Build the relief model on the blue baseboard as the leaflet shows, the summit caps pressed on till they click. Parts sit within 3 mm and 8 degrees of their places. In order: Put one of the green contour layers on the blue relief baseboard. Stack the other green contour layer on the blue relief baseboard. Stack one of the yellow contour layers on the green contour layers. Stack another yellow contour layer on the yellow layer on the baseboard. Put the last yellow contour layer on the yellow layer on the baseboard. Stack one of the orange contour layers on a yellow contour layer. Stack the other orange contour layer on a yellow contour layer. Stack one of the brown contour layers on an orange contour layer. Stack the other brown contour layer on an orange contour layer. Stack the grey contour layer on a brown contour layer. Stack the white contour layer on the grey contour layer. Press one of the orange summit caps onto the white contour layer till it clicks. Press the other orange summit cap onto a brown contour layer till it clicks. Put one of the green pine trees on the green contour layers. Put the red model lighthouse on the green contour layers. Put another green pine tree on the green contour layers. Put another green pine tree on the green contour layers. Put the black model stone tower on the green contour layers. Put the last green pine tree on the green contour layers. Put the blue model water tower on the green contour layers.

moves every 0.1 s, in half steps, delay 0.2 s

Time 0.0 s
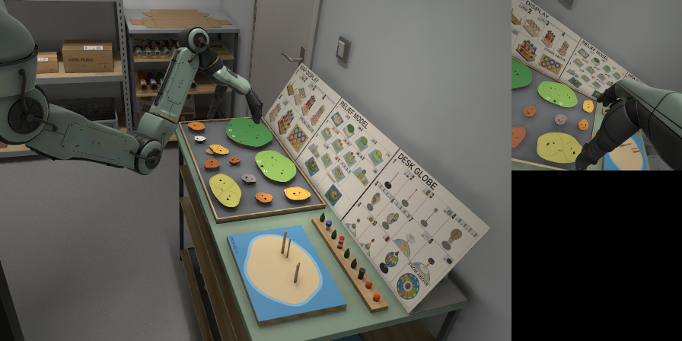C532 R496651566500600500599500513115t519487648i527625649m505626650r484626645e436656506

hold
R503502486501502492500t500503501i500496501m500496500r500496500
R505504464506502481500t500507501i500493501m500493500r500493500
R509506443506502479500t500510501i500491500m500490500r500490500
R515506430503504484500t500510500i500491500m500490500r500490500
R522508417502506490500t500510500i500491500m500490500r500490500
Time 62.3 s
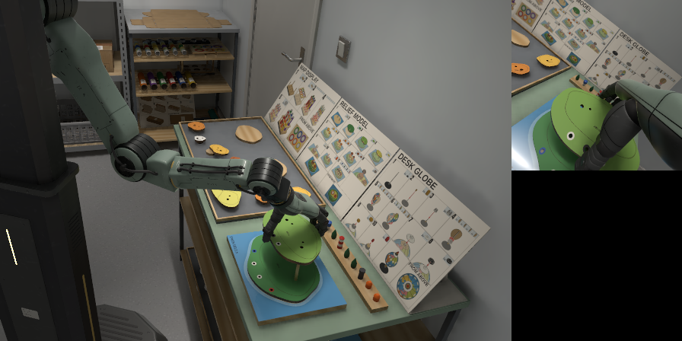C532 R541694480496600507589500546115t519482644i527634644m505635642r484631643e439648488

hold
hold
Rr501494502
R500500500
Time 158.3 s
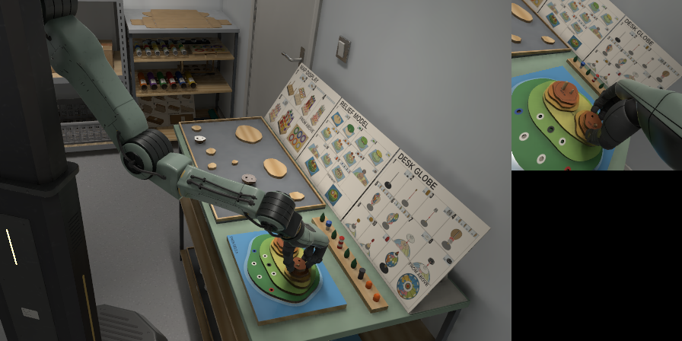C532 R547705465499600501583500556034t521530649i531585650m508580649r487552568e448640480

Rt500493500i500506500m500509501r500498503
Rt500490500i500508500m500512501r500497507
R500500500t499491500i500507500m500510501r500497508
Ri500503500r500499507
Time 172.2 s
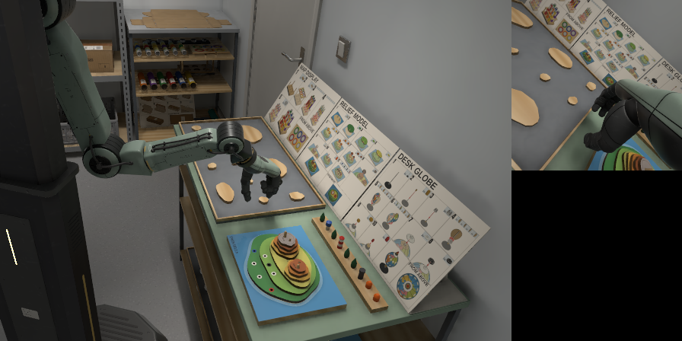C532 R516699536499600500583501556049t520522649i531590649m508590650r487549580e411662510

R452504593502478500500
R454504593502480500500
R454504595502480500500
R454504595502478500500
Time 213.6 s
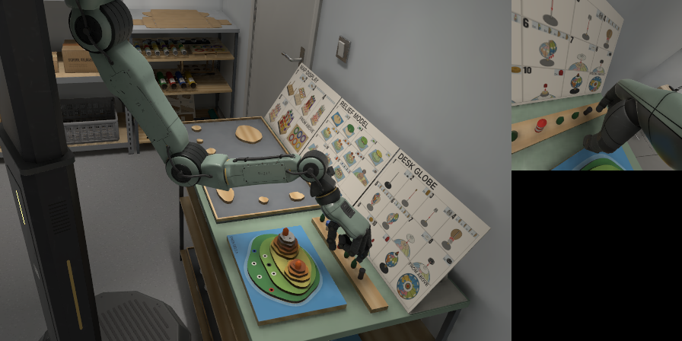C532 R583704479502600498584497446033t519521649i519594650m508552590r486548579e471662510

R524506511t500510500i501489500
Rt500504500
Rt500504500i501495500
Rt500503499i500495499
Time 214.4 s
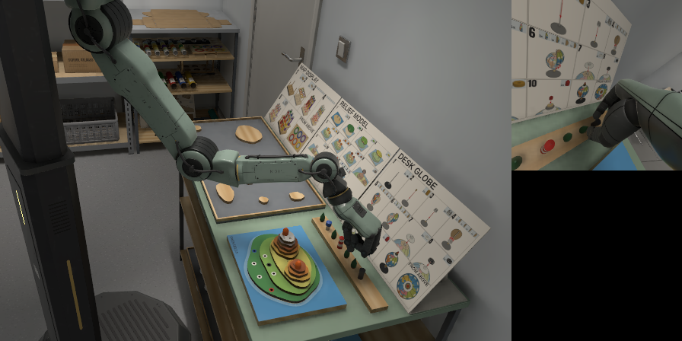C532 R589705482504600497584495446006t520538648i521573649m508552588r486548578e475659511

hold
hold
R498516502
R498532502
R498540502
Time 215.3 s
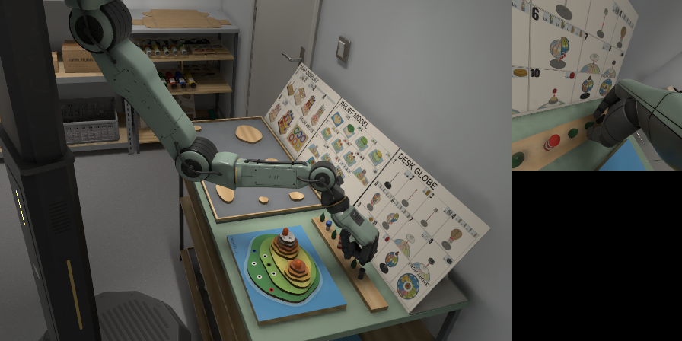C532 R589714482504600497584495446012t519535649i521578650m507552590r486548580e474660511

hold
hold
hold
Rt500503500i500498500
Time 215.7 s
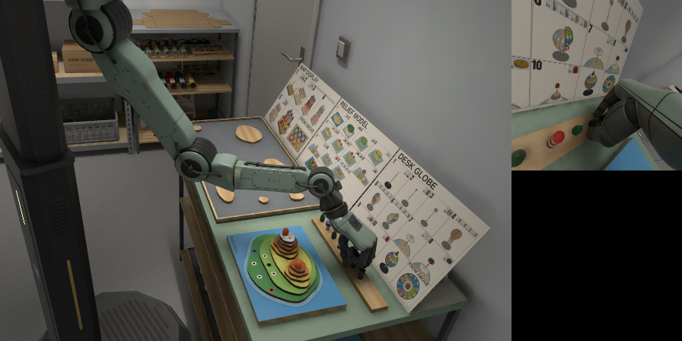C532 R589717482504600497584495446012t519535649i521578650m507552590r486548580e474660511

Rt500507500i500495500
hold
Rt500506500i501495500
Rt500502499i500498499
Rt501506498i501494498m501500498r500500498
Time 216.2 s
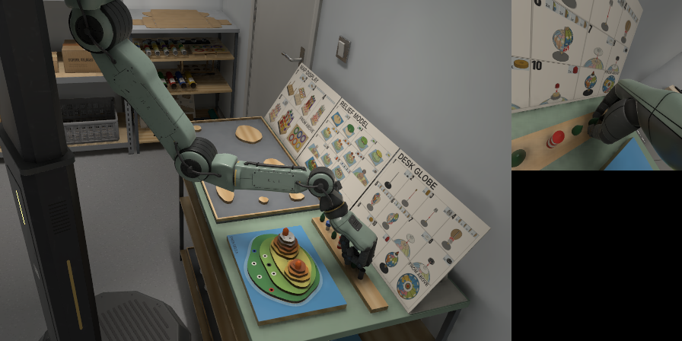C532 R589717482504600497584495446003t519541649i521574650m507552590r486548580e474660511

Rt501510497i502490497m501500496r500500496
Rt501512496i502488497
R500498500m500500496r500500496
R500482500t501512496m500500496r500500497
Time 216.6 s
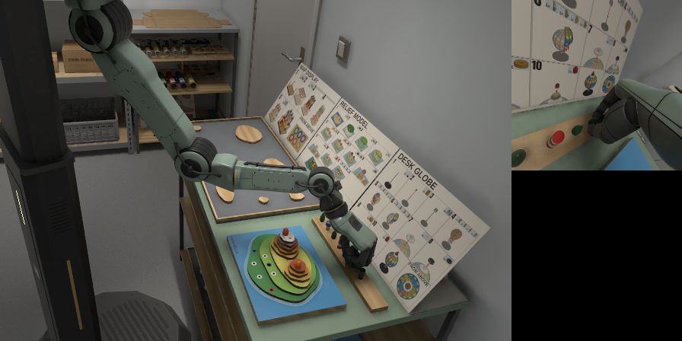C532 R589717482504600497584495446001t520542648i522572650m508552586r486548576e474660511

R496464499m500500496r500500497
R480456496500504500500m500500496r500501497
R461454491500510500500
R440458483500514500500m500500496r500501497
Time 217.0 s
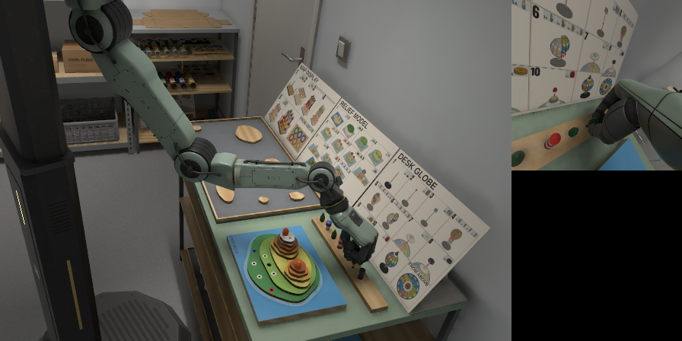C532 R587710481504600497584495445001t519542648i522572650m508553581r486549572e472661511

R419468477500518500500
R407472474500520502500t502511497m500501497r500501497
R403470474500522502500
R403470474500522502500
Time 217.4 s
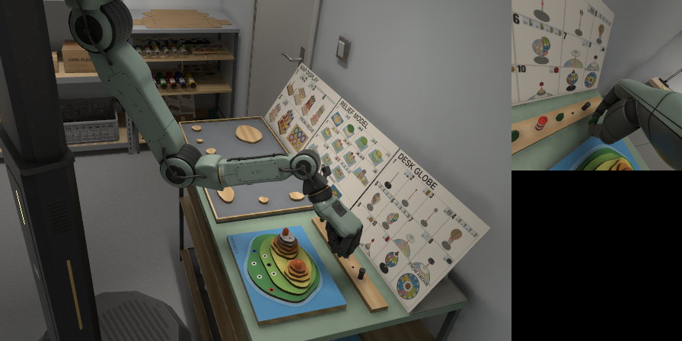C532 R570702477505600496576494435001t519542648i522572650m508553577r486550569e460669512

R405470474502520502500r500501499
R404472472501520504500
R402480471499522504500
R407506474500522502500
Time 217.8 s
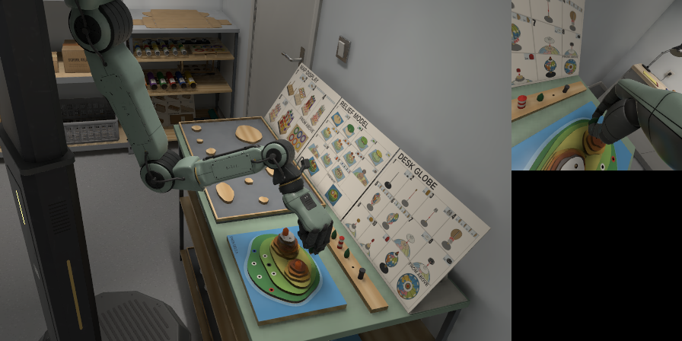C532 R549695471504600496565494424001t519542648i522572650m508554576r486551567e447674513

R413532476500522502500
R424544480500520502500
R438544482500516502500
R452540485500512502500
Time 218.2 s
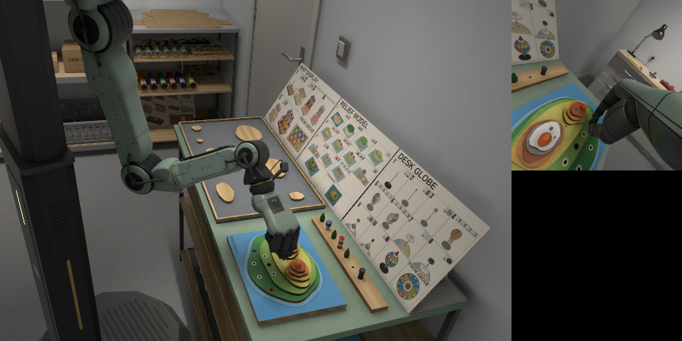C532 R530700466504600495552494415001t519542648i522572650m508554576r486551567e433678516

R465532489500508502500
R480518496t503512497
R494506499
hold
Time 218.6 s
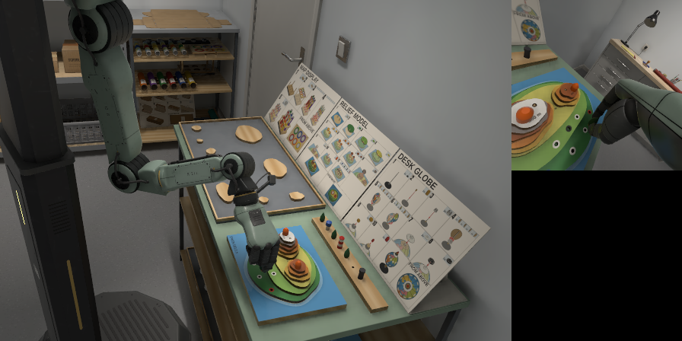C532 R522707463503600495546495411001t519542648i522572650m508554576r486551567e426679518

hold
hold
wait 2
R500504502
R498508502
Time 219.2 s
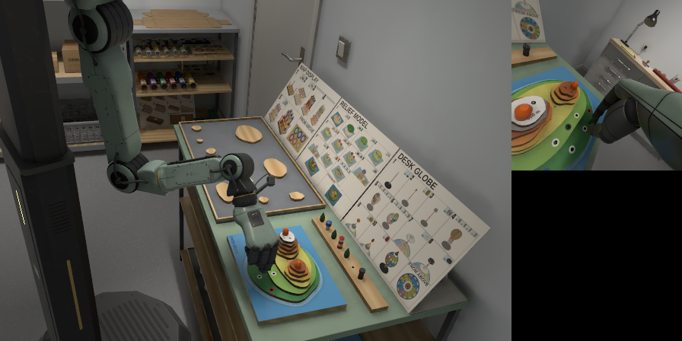C532 R522707463502600495546495411001t520542649i522572650m508554576r486551567e426679518

R498510502
R500512502
R500512500
R500510500
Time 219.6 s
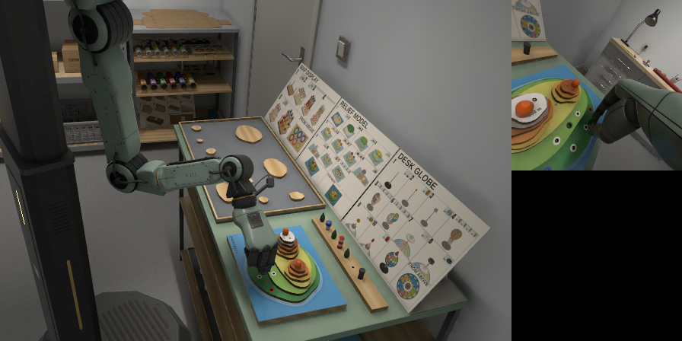C532 R522709464502600495546495412001t520542649i522572650m508554576r486551567e425679518

R500510500
R500510500
R498508500
R498506500
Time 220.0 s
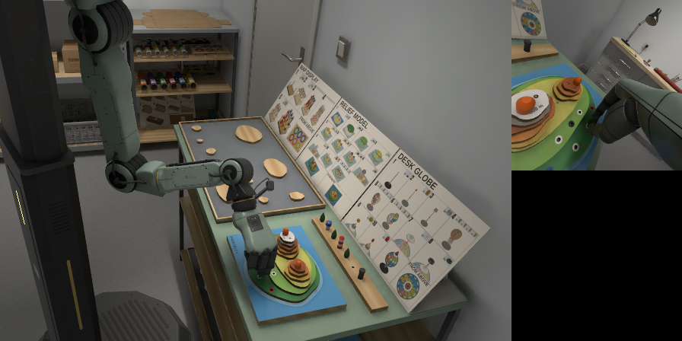C532 R522711463502600495546495411001t520542649i522572650m508554576r486551567e424679518

R500504500
hold
hold
hold
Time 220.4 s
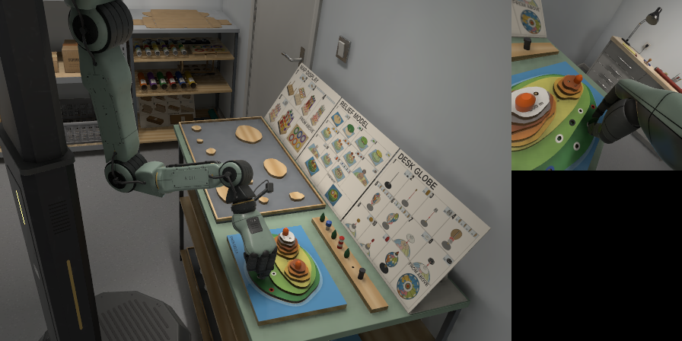C532 R522712463502600495546495411001t520542649i522572650m508554576r486551567e424679519

hold
R500504500t501506498i500494498
R500508500t500501500i500499500
Rt500499500i500501500
hold
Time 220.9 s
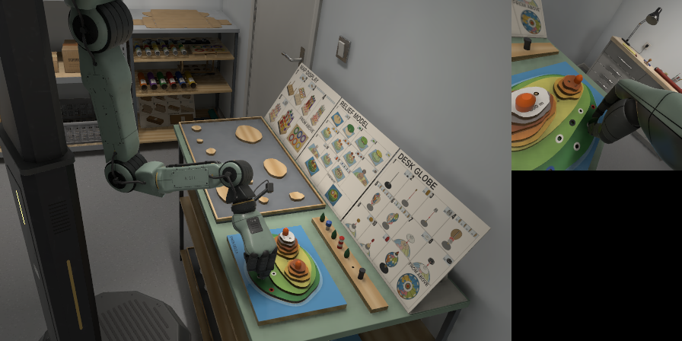C532 R522713463502600495546495412002t520542649i521572650m508554576r486551567e424679519

Rt500499500i500501500
Ri500501500
Rt501495500i500505500m500500501r500500501
R500498502t500494500i499505500m500499506r500498506
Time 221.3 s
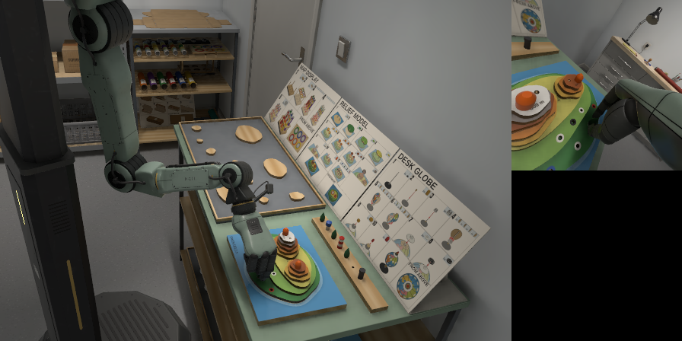C532 R522713463503600495546495412005t519540649i521574650m508554576r486551567e424679519

R500480502t500496500i499503500m500499505r500499506
R504458503m500499509r500499507
R519446510500498500500r500499506
R535446521500494500500m499500506r500499505
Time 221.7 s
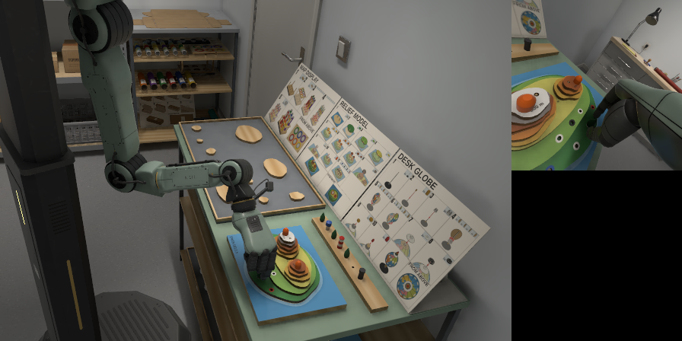C532 R522709464503600495546494412012t520535649i520578650m509552583r486550574e425679518

R555452533500490500500r500499503
R573460542500488500500
R581466548502486502500
R582470550502486500500m500500501r500500501
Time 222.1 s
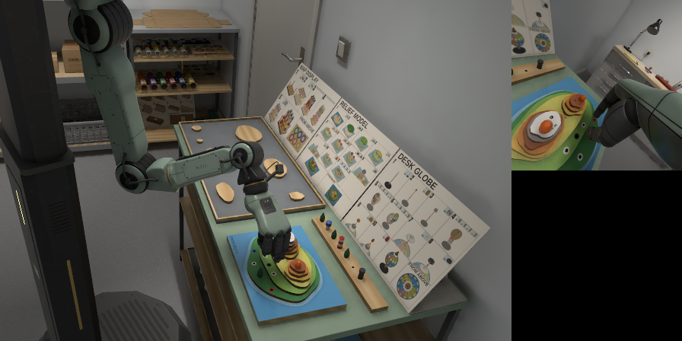C532 R533698471503600495552494415012t520535649i520578650m508552589r486548579e436677516

R584486552500486500500
R584504552500486500500
R586516553500486498500
R584524552500486498500
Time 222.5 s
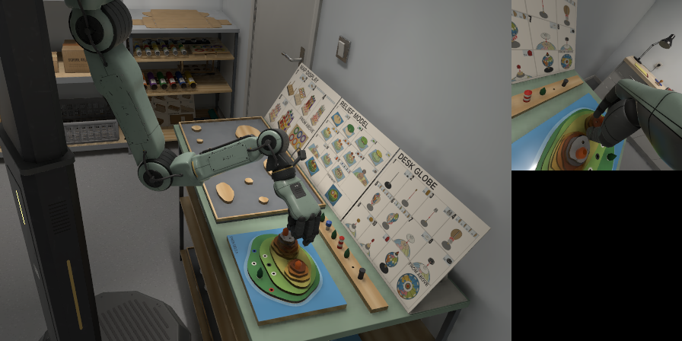C532 R552695482502600495561495421012t520535649i520578650m508552589r486548580e450673517

R582526550502486498500
R581524548502486498500
R571522544501488496500
R562520538501490496500
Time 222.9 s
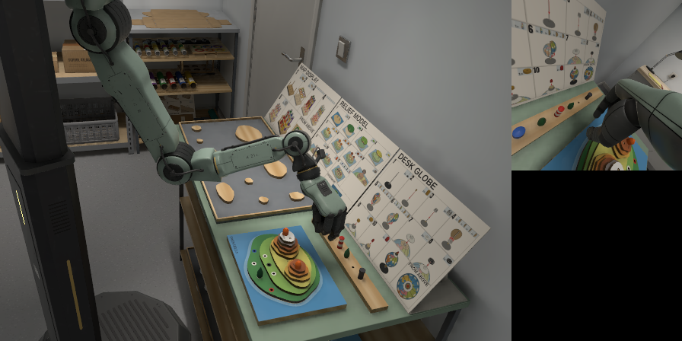C532 R571700494502600496569496428012t520535649i520578650m508552589r486548580e463668519

R547520529500492498500
R535520521500494498500
R518514512
hold
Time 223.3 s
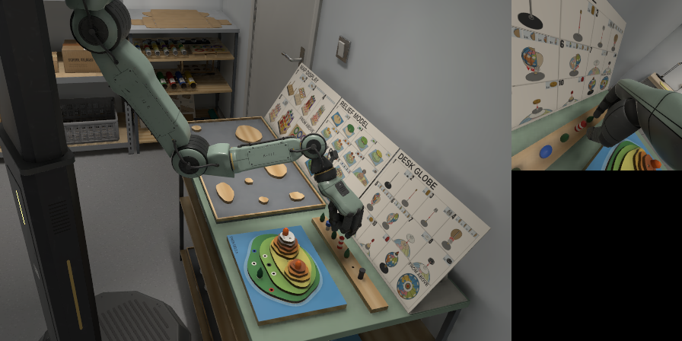C532 R582705501503600496573495432012t520535649i520578650m508552589r486548580e470663521

hold
hold
R500500498
hold
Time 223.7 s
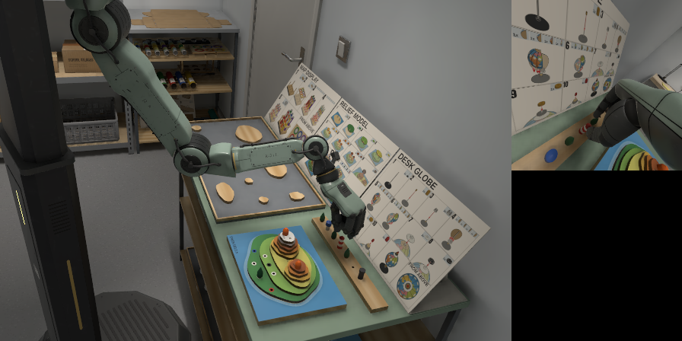C532 R583705502504600496574495432012t520535649i520578650m508552589r486548580e470663521

hold
hold
R498512502
R498524502
R498530502
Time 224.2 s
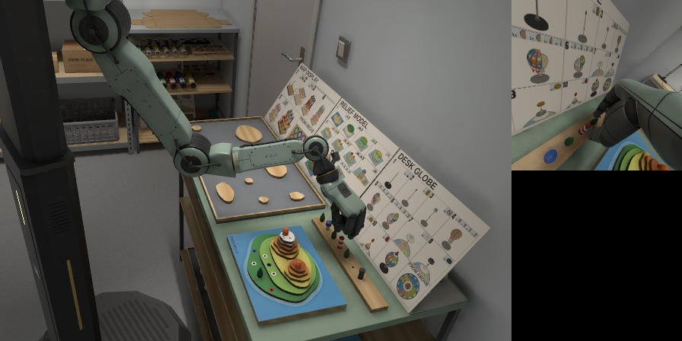C532 R583706501504600496574495432012t520535649i520578650m508552589r486548580e470663521

R500528500
R500526500
R500520500
R498512500
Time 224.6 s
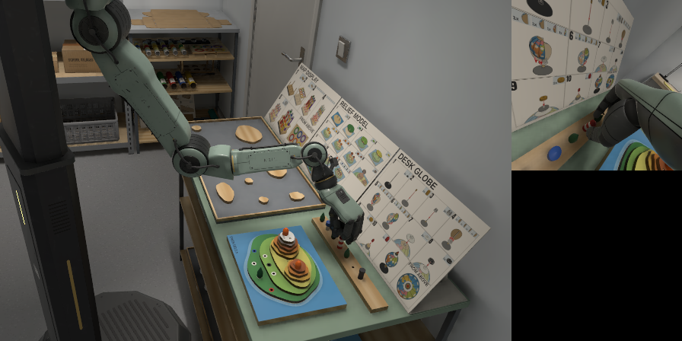C532 R583712502504600496574495432012t520535649i520578650m508552589r486548580e469664521

hold
hold
hold
Rt500504500i501495500
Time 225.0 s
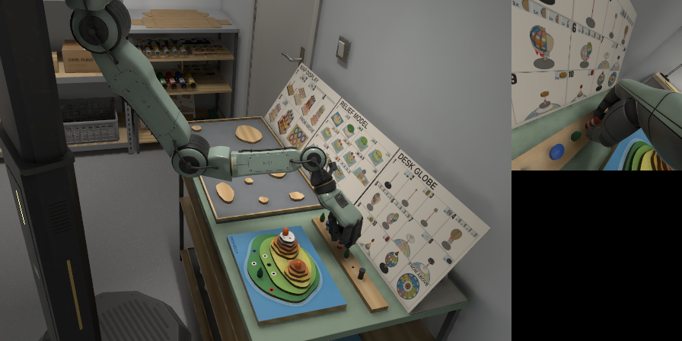C532 R582714502504600496574495432012t520535649i520578650m508552589r486548580e469664521

Rt500506500i501494500
Ri501494500
Rt500505500i501494500
Rt500502499i500497499
Rt500507498i500493498m500500498r500500498
